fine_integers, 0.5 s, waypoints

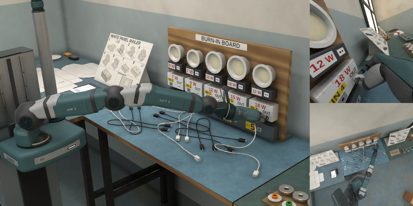R 685 661 111, 9 88 -46, 100 -8 5, 1, tips 15 37 123, 15 61 125, 6 45 63. Base. Camera 1457 -674 802, -67 64 -38, 71 70 -5
68496,66106,11073,-16161,-15351,-10256,108,1528,3654,12322,1549,6061,12515,608,4462,6304,0,0,0

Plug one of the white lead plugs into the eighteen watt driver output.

68049,67261,10631,-16209,-15385,-10247,0,1852,6287,11099,2112,3086,11074,693,4516,6275,6,0,-4
